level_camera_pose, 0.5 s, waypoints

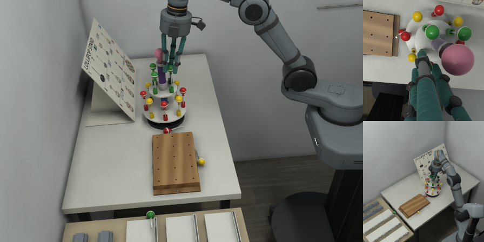R -68 663 1109, -16 99 -4, -82 -11 57, 24. Base. Camera 906, -3 63 78, 100 4 0
R483666527484599496418489557024 B500500500

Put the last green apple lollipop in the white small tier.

R483669527480598496419485557016
